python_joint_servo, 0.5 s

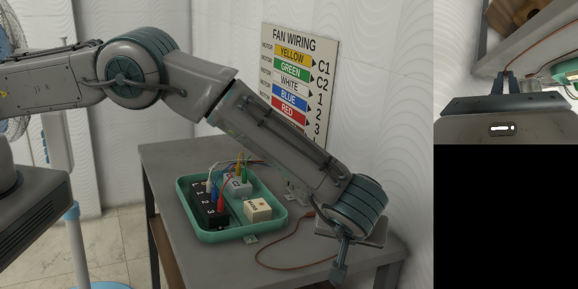R joints 94 70 3 56 48 60 68, 186 -698 38, 67 -10 -73, 14 99 0, 11. Torso joints 551. Base. Camera -452 -598 491, 89 22 -40, 24 -97 0
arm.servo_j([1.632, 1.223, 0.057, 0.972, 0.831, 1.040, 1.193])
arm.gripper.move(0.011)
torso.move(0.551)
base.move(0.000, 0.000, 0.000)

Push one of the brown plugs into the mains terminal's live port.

arm.servo_j([1.401, 0.920, -0.135, 1.204, 0.609, 0.987, 1.343])
arm.gripper.move(0.000)
